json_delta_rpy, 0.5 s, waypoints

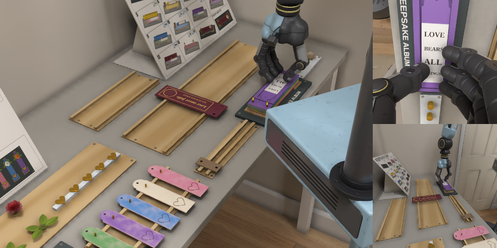R 528 -43 59, 0 0 -100, 84 54 0, 15, tips 0 -20 176, 30 18 178, 0 19 178, -30 18 178. Camera -551 719 853, 73 -33 -60, -41 -91 -1

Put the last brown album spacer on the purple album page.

{"arm": {"position": {"x": 0.1, "y": -0.2, "z": 6.8}, "rotation": {"roll": 0.0, "pitch": 0.0, "yaw": 0.7}, "grip": 0.13, "thumb": {"thumb_x": 0.0, "thumb_y": -2.9, "thumb_z": 0.0}, "index": {"index_x": 0.0, "index_y": 1.8, "index_z": 0.3}, "middle": {"middle_x": 0.0, "middle_y": 1.5, "middle_z": 0.0}, "ring": {"ring_x": 0.0, "ring_y": 2.8, "ring_z": 0.0}}}
